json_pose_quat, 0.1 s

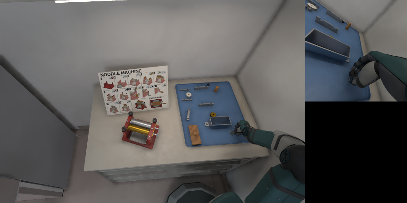R 316 -417 44, 0 0 -100, 50 -87 0, 19, tips 16 29 124, 24 63 125, 6 62 125. Base. Camera 306 237 1012, 43 -31 -85, -58 -81 0
{"arm": {"position": [0.316, -0.417, 0.044], "rotation": [0.002, 0.966, 0.259, -0.001], "gripper": 0.019, "thumb": [0.016, 0.029, 0.124], "index": [0.024, 0.063, 0.125], "middle": [0.006, 0.062, 0.125]}, "base": [0.000, 0.000, 0.000]}

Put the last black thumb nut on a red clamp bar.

{"arm": {"position": [0.334, -0.370, 0.068], "rotation": [0.002, 0.954, 0.299, 0.000], "gripper": 0.004, "thumb": [0.016, 0.040, 0.121], "index": [0.023, 0.058, 0.124], "middle": [0.006, 0.057, 0.123]}}
